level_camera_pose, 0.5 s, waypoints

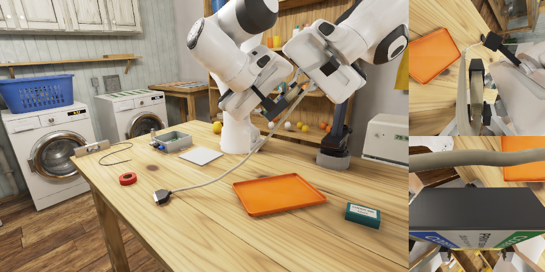R 179 129 622, 70 65 29, -70 70 12, 65. L 235 87 581, -71 69 13, -66 -72 22, 15. Camera 383, -2 33 94, 100 7 0
R545532406570565529430570512065 L559522395429569513434428522015

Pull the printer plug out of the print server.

R544533405570565529429569516055 L563518396428569512435428522000
